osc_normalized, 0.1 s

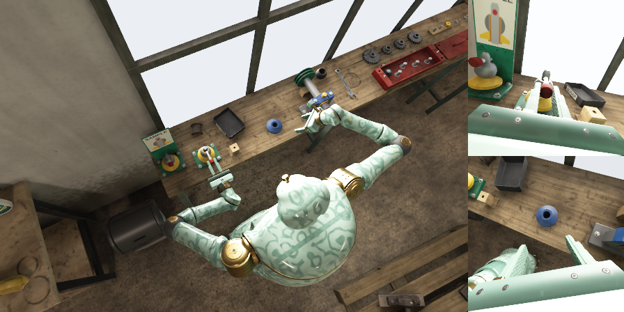R 405 -358 165, 42 24 -87, 49 -87 -1, 76. L 484 103 100, 99 -10 1, -10 -99 -1, 22. Base. Camera 107 278 1355, 26 -21 -94, -54 -84 4

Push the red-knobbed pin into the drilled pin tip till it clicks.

[0.000, 0.000, 0.000, 0.000, 0.000, 0.000, -0.37, 0.034, -0.005, 0.002, 0.000, 0.000, 0.000, 0.77, 0.000, 0.000, 0.000]
